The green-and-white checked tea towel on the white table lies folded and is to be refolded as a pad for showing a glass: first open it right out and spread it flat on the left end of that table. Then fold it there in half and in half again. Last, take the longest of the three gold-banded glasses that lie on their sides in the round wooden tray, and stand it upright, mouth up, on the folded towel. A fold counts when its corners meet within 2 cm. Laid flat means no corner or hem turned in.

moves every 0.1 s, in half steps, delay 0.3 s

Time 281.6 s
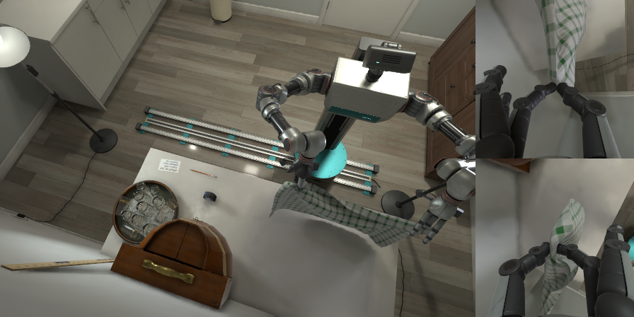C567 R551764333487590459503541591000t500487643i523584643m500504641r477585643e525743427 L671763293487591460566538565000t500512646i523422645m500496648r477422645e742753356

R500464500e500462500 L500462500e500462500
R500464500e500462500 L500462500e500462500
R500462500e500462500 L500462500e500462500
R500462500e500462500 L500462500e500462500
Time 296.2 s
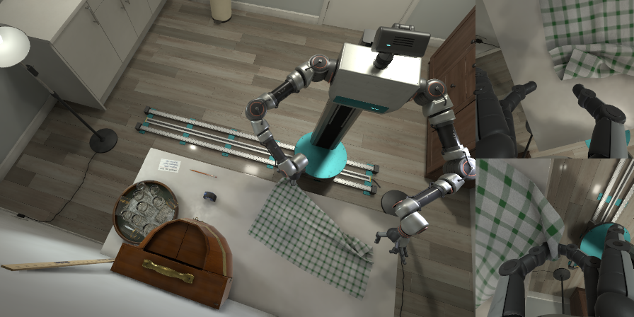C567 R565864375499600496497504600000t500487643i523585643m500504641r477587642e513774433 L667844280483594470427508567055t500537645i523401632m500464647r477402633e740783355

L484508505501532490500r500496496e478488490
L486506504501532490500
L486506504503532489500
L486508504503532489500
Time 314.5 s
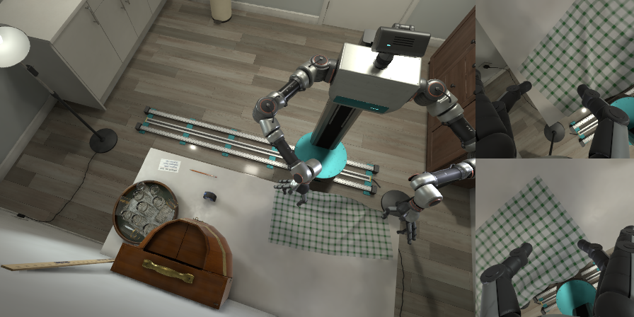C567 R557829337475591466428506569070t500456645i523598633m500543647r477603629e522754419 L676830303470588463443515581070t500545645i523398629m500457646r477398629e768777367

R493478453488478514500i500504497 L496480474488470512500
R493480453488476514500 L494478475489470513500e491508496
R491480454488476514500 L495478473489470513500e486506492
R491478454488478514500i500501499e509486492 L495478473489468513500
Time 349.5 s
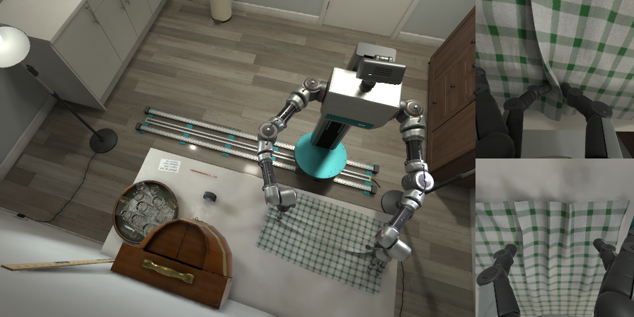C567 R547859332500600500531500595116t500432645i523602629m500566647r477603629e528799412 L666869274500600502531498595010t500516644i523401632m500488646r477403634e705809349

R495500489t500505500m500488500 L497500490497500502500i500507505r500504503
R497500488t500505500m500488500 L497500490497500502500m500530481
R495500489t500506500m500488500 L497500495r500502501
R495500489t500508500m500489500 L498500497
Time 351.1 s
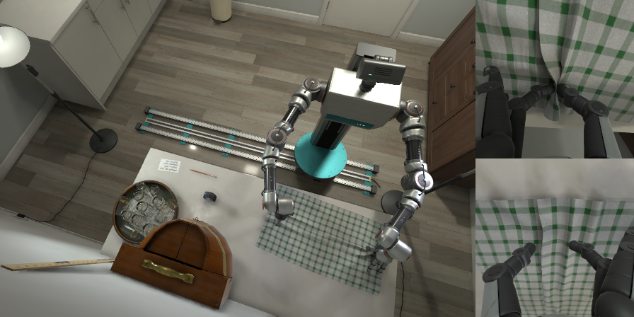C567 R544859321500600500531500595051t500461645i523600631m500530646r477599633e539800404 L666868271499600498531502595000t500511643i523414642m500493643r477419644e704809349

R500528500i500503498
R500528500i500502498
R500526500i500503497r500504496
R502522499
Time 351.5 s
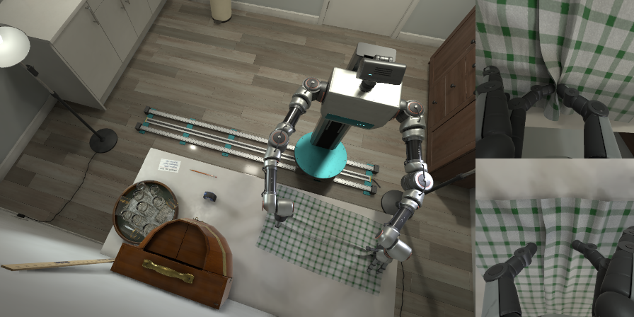C567 R543862320500600500531500595053t500463645i523599632m500534646r477598633e541801403 L666868271499600498531502595000t500511643i523414642m500493643r477421645e704809349

R502518499
R500512500
Rr500504496
hold
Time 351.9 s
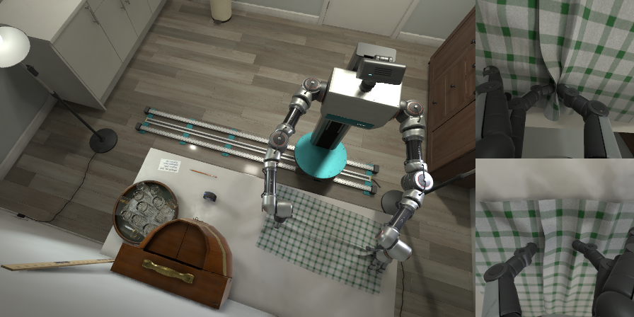C567 R543867320500600500531500595053t500463645i523602629m500534646r477598633e541804403 L665868271499600498531502595000t500511643i523413642m500493643r477422645e704809349

Rr500506494
hold
Lt500479489i500497498m500530481
Rr500504496 Lt500488494i500493495m500519490r500493496
Lt500503500i500492495m500499500r500486492
Lt500513502i500487490m500485503r500481489
Lt500515502i500490492m500482503r500484490
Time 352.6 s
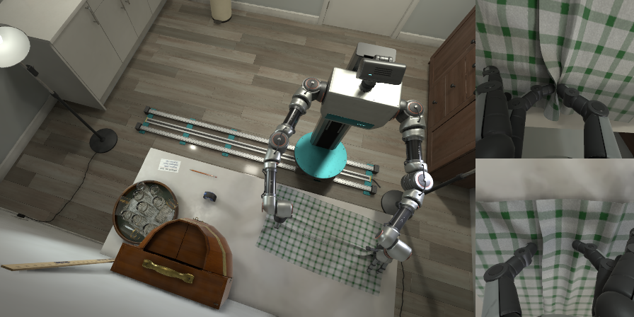C567 R543869320500600500531500595053t500463645i523603629m500534646r477599632e542805403 L665868271499600498531502595000t500511643i523413641m500493643r477422645e704809349

Lm500483503r500489492
Rr500504496 Lt500507501i500495495m500492501r500493494
Lt500502500m500498500r500495496
hold
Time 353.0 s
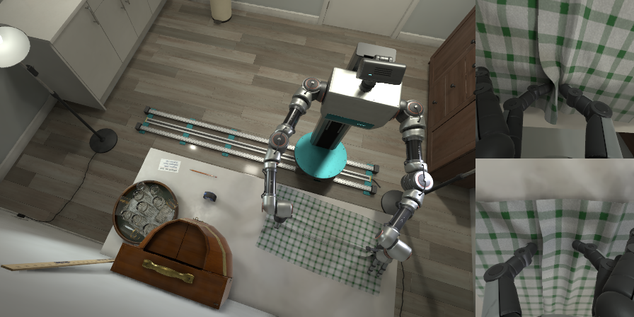C567 R543869320500600500531500595053t500463645i523603629m500534646r477598633e542805403 L665868271499600498531502595022t500521644i523402633m500481646r477403634e704809349

hold
Rr500504496 L501502502498500501500
R500502500498500501500 L502506503496500500500
R500504500497500502500 L503508505494500501500
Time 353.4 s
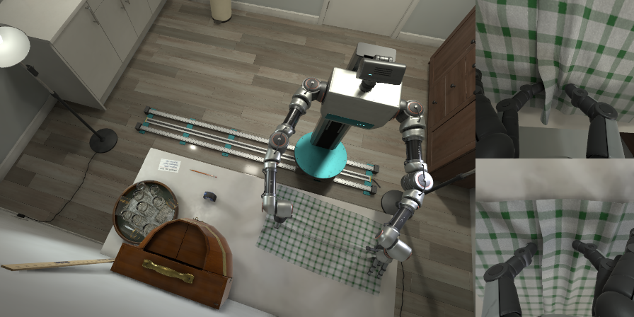C567 R543869320500600500531500595053t500463645i523603629m500534646r477598633e542805403 L665868271499600498531502595030t500525645i523398629m500477646r477397629e704809349

R498504501 L500504504
R496502500498500501500r500504496 L498504504
R492504502 L494504501t500501501
R490502503m500501501 L492504502
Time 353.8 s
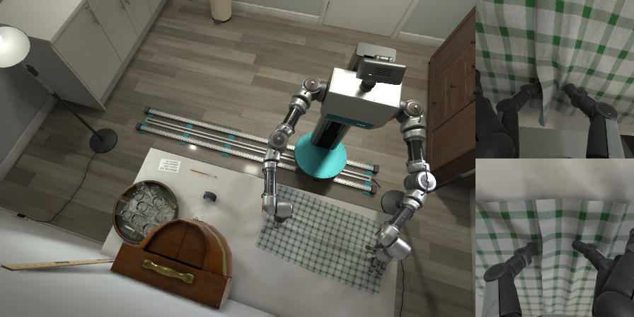C567 R544869320499600498531502595053t500463645i523603629m500534646r477598633e540805403 L666869272499600495531505595029t500524644i523398629m500477646r477397629e710810349

R489502502 L489504502t500502501
R491504501r500504496 L489504502
R496504500
Lt500502501
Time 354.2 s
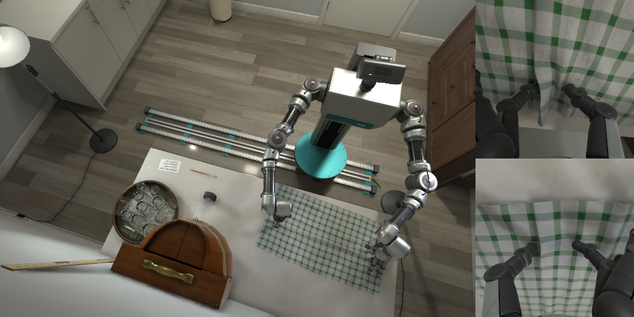C567 R542869321499600498531502595053t500463645i523603629m500535646r477598633e539805404 L665869273499600495531505595029t500524645i523398629m500477646r477397629e710810349

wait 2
Rt500505500m500495500r500505495 L499500498498500501500t500496500m500504500
L500498496495500503500t500495500
Rt500505500 L499498494m500504500
R500502500t500505500m500495500 L499500494t500495500m500504500
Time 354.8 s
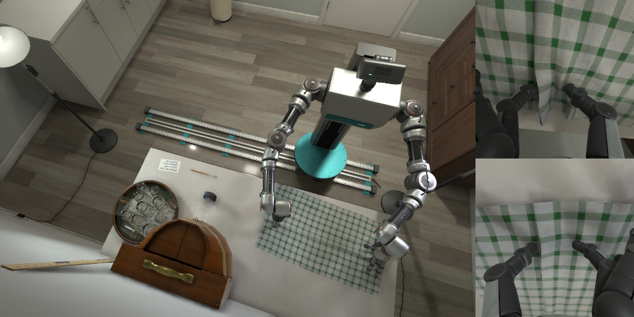C567 R541869321499600498531502595053t500463645i523603629m500535647r477597634e539805404 L664869273498600495531505595030t500524645i523398629m500477646r477397629e710810349

Rt500505500m500495500 L499500494t500495500m500504500
Rt500505500 L499500494t500495500m500504500
R499502498t500505500m500495500 L499500494t500495500m500504500
Rt500505500m500495500 L499500494t500495500m500504500
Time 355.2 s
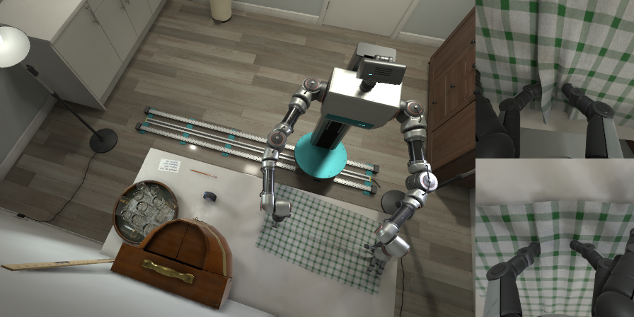C567 R541869321499600498531502595045t500468645i523603629m500531646r477598633e539805404 L663868272497600493531508595021t500520645i523398629m500481646r477397629e710810349

Rt500505500 L499500494t500495500m500504500
Rt500505500m500496500 L500500493t500495500m500504500
Rt500505500m500496500 L499500494t500495500m500505500
Rt500505500m500496500 L499500494t500495500m500505500
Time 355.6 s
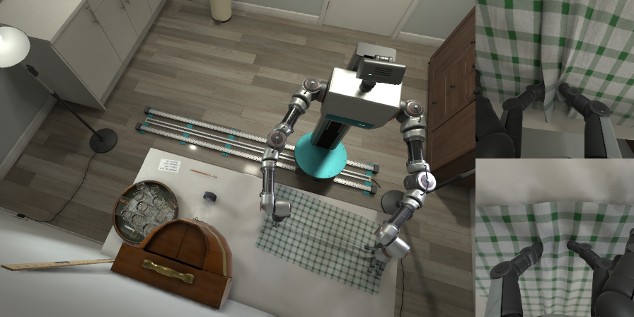C567 R541869321499600498531502595033t500474645i523603629m500525646r477598633e539805404 L663868270497600493531508595010t500514645i523398629m500486646r477397629e708810349

Rt500505500m500496500 Lt500495500m500505500
R500500500t500505500m500496500 Lt500494500m500506500
Rt500505500m500496501 Lt500494499m500507499
Rt500505500m500496500 Lt500498499m500508499
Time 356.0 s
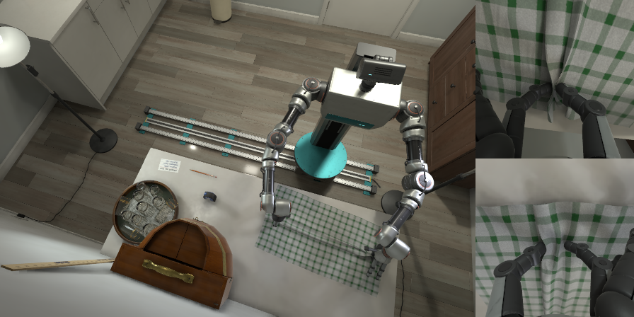C567 R541869321499600498531502595024t500479645i523603629m500521646r477598633e539805404 L663868269497600493531508595002t500510645i523398629m500490647r477397629e705809349

Rt500505500m500496500 Lt500488494i500501501m500519491r500502501
R500500500t500505500m500495500 Lt500478488i500503503m500533481r500504504
Rt500505500m500495500 Lt500470482i500505504m500542470r500506505
R499498498t500505500m500495500 Li500506505r500506505
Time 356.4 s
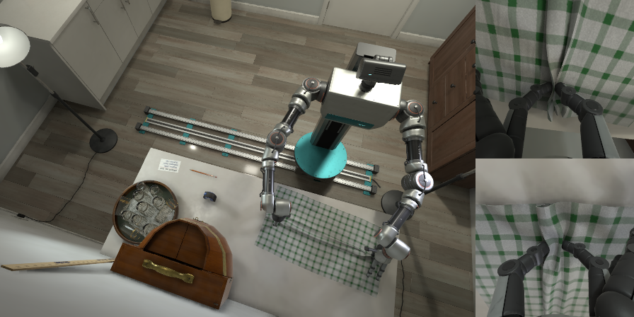C567 R541869321499600498531502595017t500483645i523603629m500518647r477598633e539805404 L663868269497600493531508595001t500509646i523398629m500490649r477397629e705809349

Rt500506500m500495500 Li500506505r500506505
Rt500506500m500494500 Li500506505r500506505
R500500500t500506500m500494500 Li500507505r500507505
Rt500507499m500492499 Li500507504
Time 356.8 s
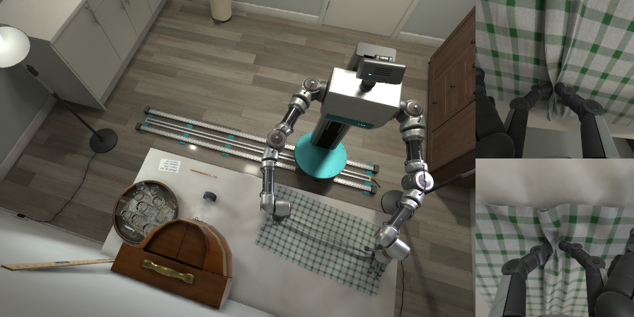C567 R541869321499600498531502595008t500488645i523603629m500513647r477598633e539804404 L663868269497600493531508595000t500508646i523402633m500491648r477403634e705809349

Rt500504498m500495498 Li500507504
Rt500514493i500497503m500479490r500503497 Li500507504r500503502
Rt500524487i500494505m500465479r500501500 Li500507504r500503502
Rt500529482m500457470r500497502 Li500506503r500503502
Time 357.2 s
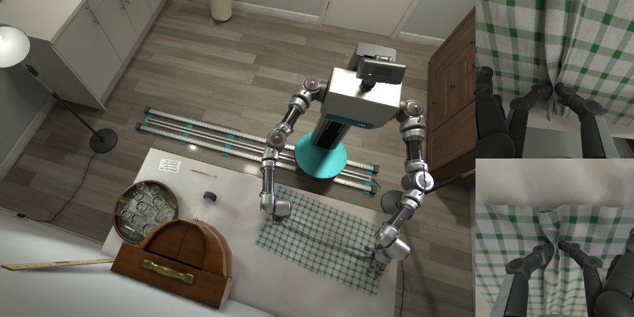C567 R541869321499600498531502595003t500491647i523603629m500512649r477598633e539804405 L663868269497600493531508595000t500508646i523411639m500491648r477411640e705809349

Ri500494505r500495504 Li500506503
R500502500i500494505m500459472r500494505 Li500505503
Ri500494505r500493505
R499502498i500493505r500495503
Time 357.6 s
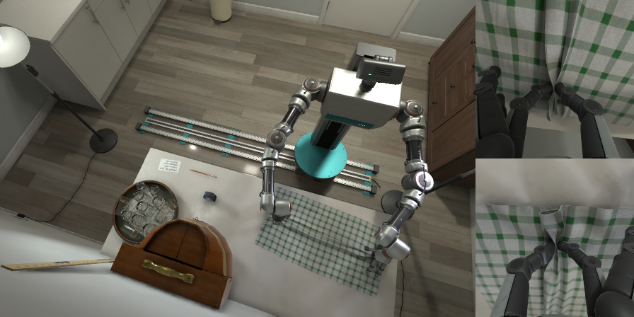C567 R541869321499600498531502595000t500493645i523598633m500510647r477596635e539804405 L663868269497600493531508595000t500508646i523418643m500491648r477414642e705809349

Rr500497502
Rr500496502
Ri500496502r500495503
R500498500i500496502r500496502 L500500500
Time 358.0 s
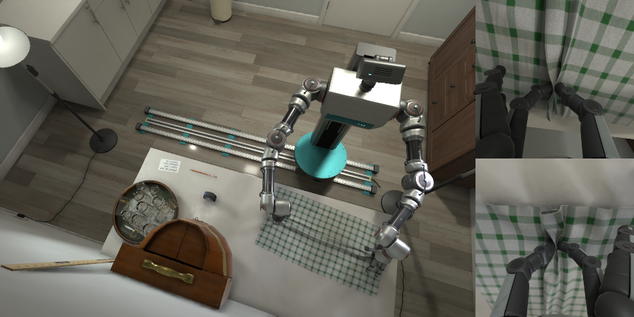C567 R541869321499600498531502595000t500493645i523591639m500510647r477589640e539804404 L663868269497600493531508595000t500508646i523422645m500491648r477414642e705809349

R502488503i500496502r500496502 L500490504
R503476505497500499500i500495502 L502478511502500499500
R502464508i500495502r500497502 L504464518
R506452513498500501500i500495502r500497501 L506452525502500499500
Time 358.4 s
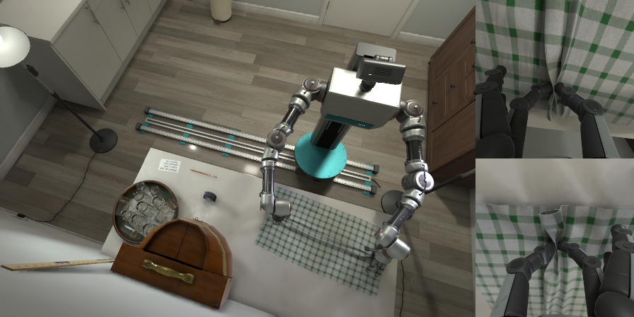C567 R541868321499600498531502595000t500493645i523586642m500510647r477584642e539804405 L663868269497600493531508595000t500508646i523422645m500491648r477414642e706809349

R506442517497500502500i500496502 L509444530e544474495
R507440524r500499500 L510440536504500500500
R507442531r500497501 L511440545r500499499
R507448538502500499500 L511446549504500500500
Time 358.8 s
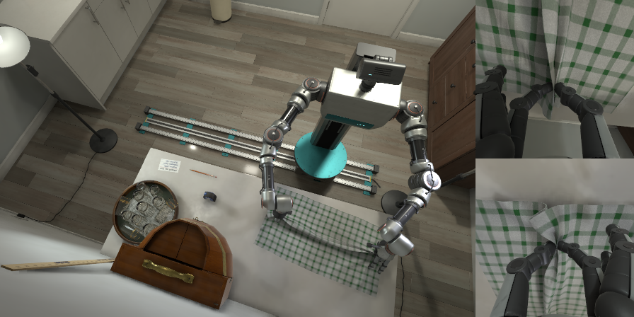C567 R542860323498600496531504595000t500493645i523580644m500510647r477581644e535800407 L664859274498600494531507595000t500508646i523422645m500491648r477414642e712807348

R509450541503500498500r500498501 L513450553r500500499
R508452544 L513452555503500498500r500502501
R509452546503500498500 L514452557r500504502e543480505
R509454546 L513452555504500500500r500505503e541478506
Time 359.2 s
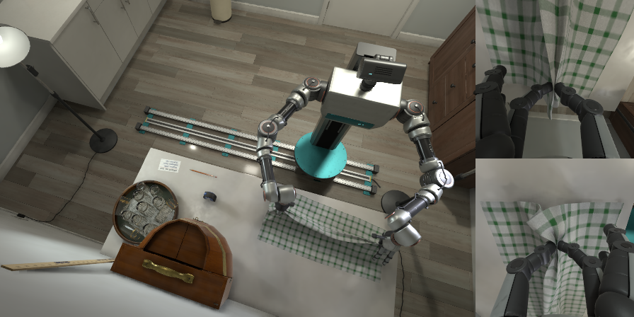C567 R544846331498600496531505595000t500493645i523578645m500510647r477578645e526792415 L667845285498600495531505595000t500508646i523422645m500491648r477414642e726802349

R509454546503500498500 L511454557r500504502
R509454546 L511454557504500500500e536458509
R507454547504500500500 L514454557506500499500e538444512
R510458550504500500500 L515454559r500502500e533448513
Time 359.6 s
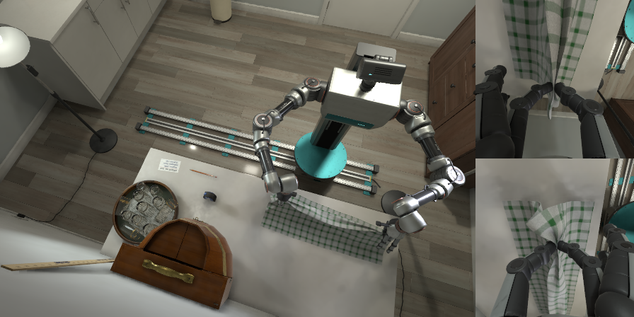C567 R546835342499600497531503595000t500493645i523578645m500510647r477578645e520788421 L669835298499600497531504595000t500508646i523422645m500491648r477419644e736798350

R512464551503498498500 L514462562504500500500e534462514
R511472557505498497500 L513470564506500499500r500502501e536462518
R512480563508500498500 L514480566510500497500e531466516
R515490568511500498500 L515490571512500497500
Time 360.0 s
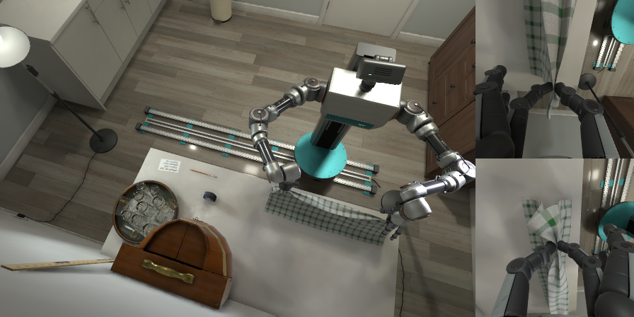C567 R548827351499600499531502595000t500493645i523578645m500510647r477578645e517785426 L672826309500600499531501595000t500508646i523422645m500491648r477421645e742789353

R515498571511500495500 L516498572511500498500
R514510566511500495500 L515510568511500498500
R513528560510500497500 L513524560510500497500
R510542543508500498500 L508538544508500498500
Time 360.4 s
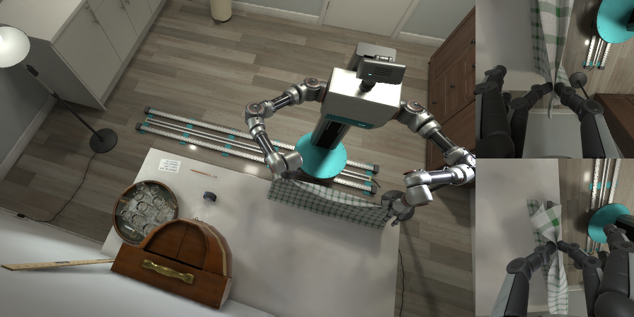C567 R551823366501600504531496595000t500493645i523578645m500510647r477578645e512784433 L675823325502600504531496595000t500508646i523422645m500491648r477422645e750783356

R505548520 L504548521
R501546506 L500546504
R500536500 L501536497
R500522500 L500522500
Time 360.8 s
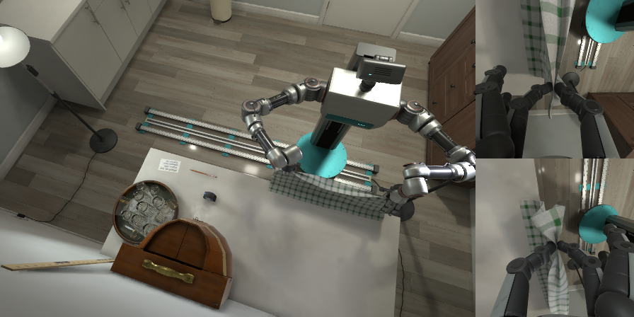C567 R553831377503600509531490595000t500493645i523578645m500510647r477578645e507789440 L678830337503600509531490594000t500508646i523422645m500491648r477422645e756787358

R500508500
L500502500
hold
hold
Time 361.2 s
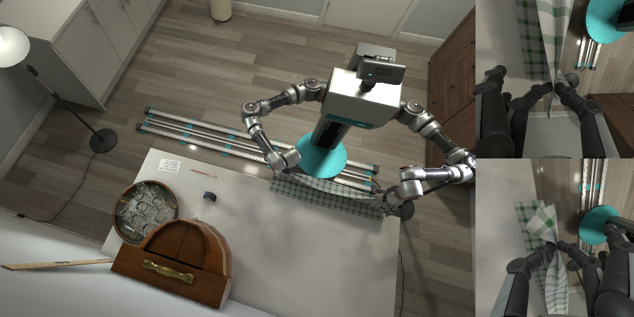C567 R553837377503599510531490595000t500493645i523578645m500510647r477578645e507791441 L678836336503599510531490594000t500508646i523422645m500491648r477422645e756789358

R500500500
hold
hold
R500498500
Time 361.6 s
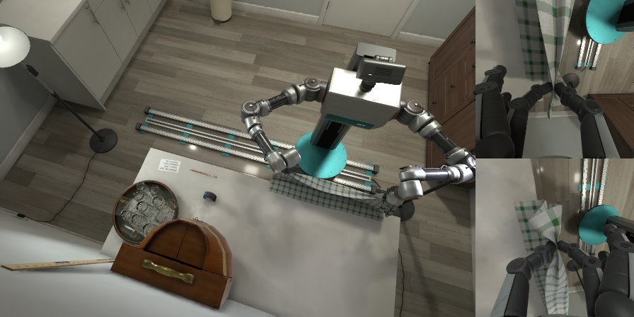C567 R553837377503599510531490595000t500493645i523578645m500510647r477578645e507791441 L678836336503599510531490594000t500508646i523422645m500491648r477422645e756790358

hold
hold
hold
hold
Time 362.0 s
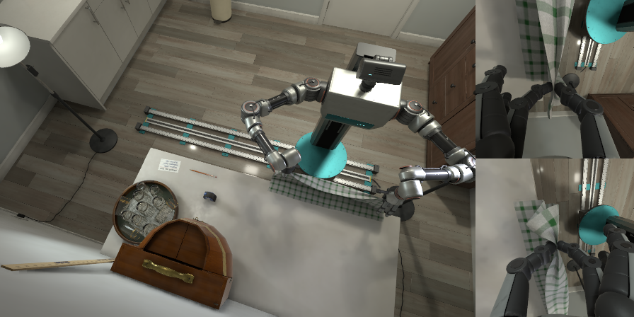C567 R553836377503599510531490595000t500493645i523578645m500510647r477578645e507791441 L678836336503599510531490594000t500508646i523422645m500491648r477422645e756790358

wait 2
R500484504497500502500e496488509 L500484504498500501500
R500466507494500501500e495480515 L500466507494500501500
R501446513490500503500e494474518 L500448512490500503500e511470510
R500432516487502506500e495472519 L500436516487500506500
R498426515489502505500e495470522 L500430516486500504500
R497428514490500503500 L498430513489500502500
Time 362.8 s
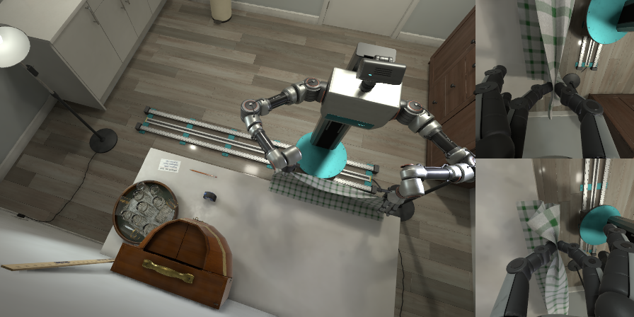C567 R553831378502600506531493595000t500493645i523578645m500510647r477578645e506787443 L678831337502600507531493595000t500508646i523422645m500491648r477422645e757786359

R497436511490500503500 L497436511492500502500
R498448508492500502500 L496448509495500503500
R499460505e501478509 L497462507497500502500
R499474505498500501500e501480509 L498472504496500500500
